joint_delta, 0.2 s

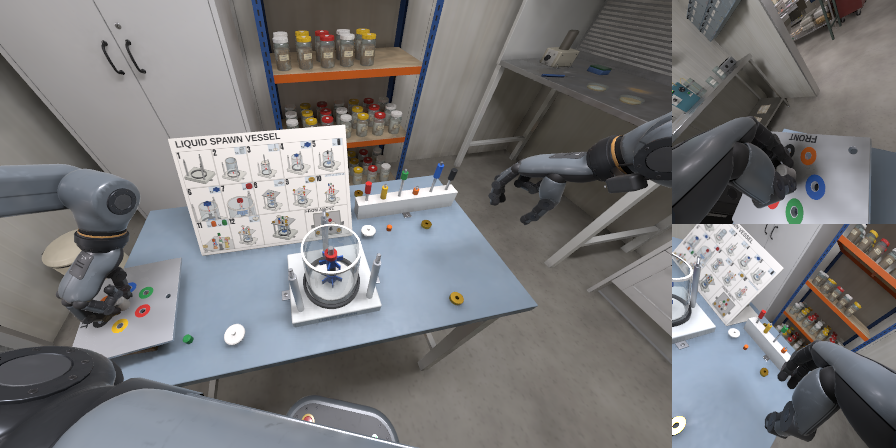R joints 72 105 -64 127 106 -49 3, 519 -268 219, -1 0 -100, 79 61 0, 44, tips 17 16 124, 26 77 124, 6 77 125, -13 40 66. L joints 36 124 -65 117 -76 94 -10, 246 474 95, 0 0 -100, 97 -24 0, 11, tips 16 -32 123, 25 -58 124, 6 -62 125, -13 -40 59. Torso joints 588. Base. Head 10 48. Camera 128 15 541, 66 12 -74, 18 -98 0

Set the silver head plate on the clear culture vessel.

R499502500501501501499499t500500500i500500500m500500500r500500500 L526486545507583563616489t506465482i498519492m500518491r500499498 B500500500
